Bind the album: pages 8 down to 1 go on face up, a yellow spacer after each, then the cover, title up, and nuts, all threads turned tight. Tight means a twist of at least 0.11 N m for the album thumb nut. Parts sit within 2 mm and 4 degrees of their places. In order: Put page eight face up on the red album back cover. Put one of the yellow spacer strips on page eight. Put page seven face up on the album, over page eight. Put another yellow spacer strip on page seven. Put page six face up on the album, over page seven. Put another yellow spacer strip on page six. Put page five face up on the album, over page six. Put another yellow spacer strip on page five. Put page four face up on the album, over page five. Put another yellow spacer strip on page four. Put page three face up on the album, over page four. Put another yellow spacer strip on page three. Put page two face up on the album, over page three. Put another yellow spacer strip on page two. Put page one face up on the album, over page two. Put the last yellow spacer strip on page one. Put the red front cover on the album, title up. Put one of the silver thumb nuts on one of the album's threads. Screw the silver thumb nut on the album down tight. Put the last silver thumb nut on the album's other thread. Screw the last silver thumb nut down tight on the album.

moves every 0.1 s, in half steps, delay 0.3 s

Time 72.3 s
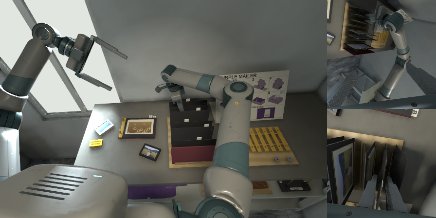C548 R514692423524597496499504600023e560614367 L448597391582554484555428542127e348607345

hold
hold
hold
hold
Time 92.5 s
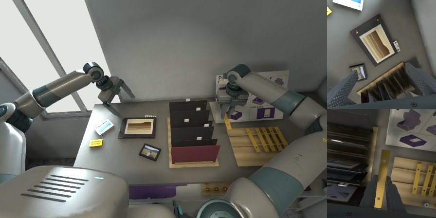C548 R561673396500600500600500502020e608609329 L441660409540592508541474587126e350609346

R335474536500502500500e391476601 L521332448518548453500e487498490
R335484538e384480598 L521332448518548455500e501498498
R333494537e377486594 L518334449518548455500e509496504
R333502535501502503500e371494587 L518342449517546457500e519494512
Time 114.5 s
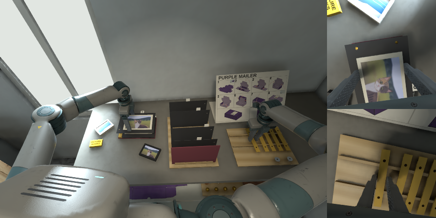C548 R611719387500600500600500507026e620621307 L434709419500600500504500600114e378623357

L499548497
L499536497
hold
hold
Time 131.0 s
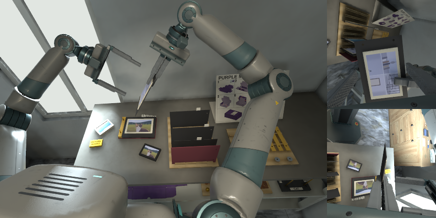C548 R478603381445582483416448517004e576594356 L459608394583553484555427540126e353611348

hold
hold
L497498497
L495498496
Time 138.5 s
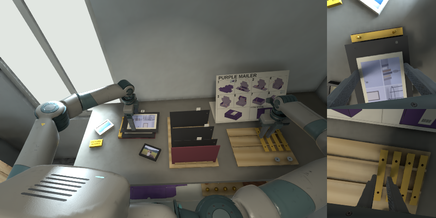C548 R624713387500600501600500501026e621621304 L441706419500600500504500600114e383620358

R497524497 L483510500
R499518497 L492510499
R499510497 L497512497
L497514497
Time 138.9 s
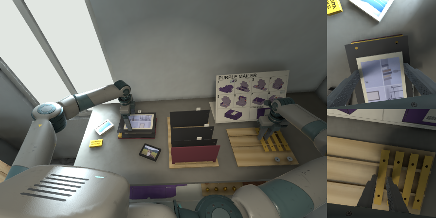C548 R624717387500600500600500501026e621622305 L435708419499600500504500600114e379621358

L497522497
R499496497500500500474 L497530497
L499540497
L499538497
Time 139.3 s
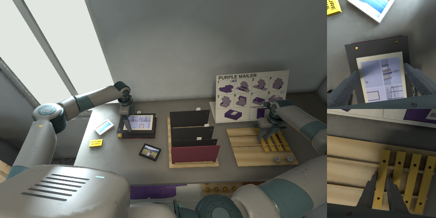C548 R624720387500600500600500501026e620623306 L434710419499600500504500600114e379622358

hold
L499512497
hold
hold
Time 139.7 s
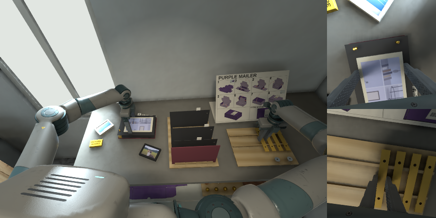C548 R624720387500600500600500501020e620623306 L434717419499600499504501600114e380627357

hold
hold
hold
L499496497500498500510
L499496497500498500509
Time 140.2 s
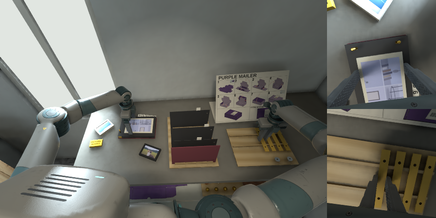C548 R624720387500600500600500501020e620623306 L434718419499600500504500600114e380627357

hold
hold
hold
hold
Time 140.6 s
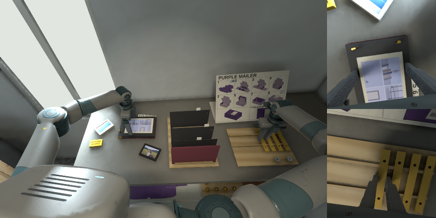C548 R624720387500600500600500501020e620623306 L434717419499600500503500600123e380627357

R496472499 L497470497e500480500
R492446499 L497440497501502498500e495462502
R473416504 L500406496501504496500
R449398510 L502386490503508493500
R418388517e497476514 L507364481509520482500
R396382524e491474529 L513348473514532471500
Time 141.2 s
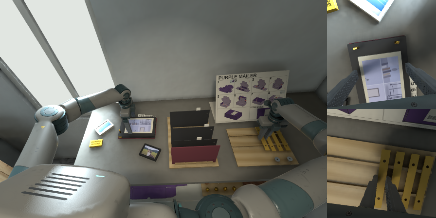C548 R623716387500600500600500501020e621622305 L434713419499600500504500600123e380625357

R378386527e484474541 L519334462517542462500
R366390529500502500500e478478551 L521326457518548455500
R360400529e471478562 L525322454518550453500
R355408529e466478570 L526322450521552452503
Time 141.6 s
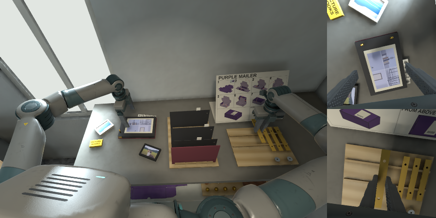C548 R611699390500600501600500501020e621619305 L436692417509599504515495599123e371614355

R351418529497502501500e458474578 L526322450521552452500
R346424530e451474586 L524322449521554452500
R342432530e442472593 L522320449519554452500
R339440531500502500500e437472594 L521318446520552450500e464494477
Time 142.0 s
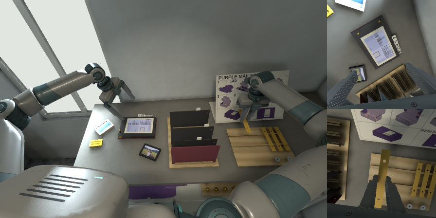C548 R587682396500600500600500500020e616614316 L440661409538592508539476589126e351605347

R337448531e430476595 L521318446520552450500
R335454532e421474598 L522316444522552450500
R333462531e411478600 L520318443521552452500
R332470533e403480599 L518326445520550454500
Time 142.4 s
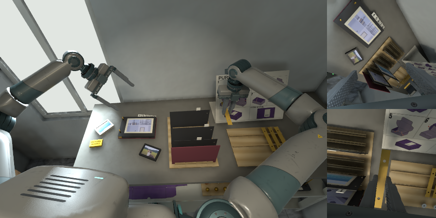C548 R566673401501600500600499499020e610611326 L444637402559580504553458574126e345604343

R332478533e395480596 L515350452516544459500
R330486532501502503500e388482593 L511384461512534468500
R329494530 L506426474508522480500
R329500531
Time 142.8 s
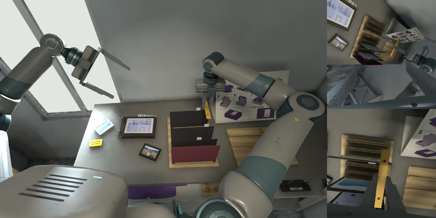C548 R540668407501600500600499499020e598607341 L447609394577563493557436552126e343603341

R331510530
R331520530500502500500
R333530531e358510567
R334538529
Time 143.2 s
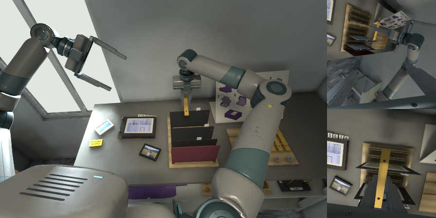C548 R513667413500600500600500498020e580604355 L448597390582555486555428542126e345602343

R338546529
R341554528
R345564527
R348572526e344542525
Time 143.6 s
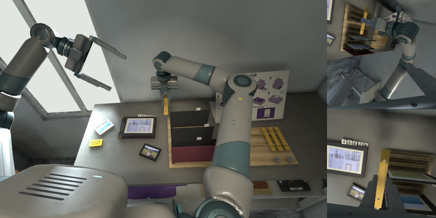C548 R487672418500600499600500497020e559606367 L448597390583554486555428542126e345602343

R352582526
R357590525504502501500
R364594524
R373596521
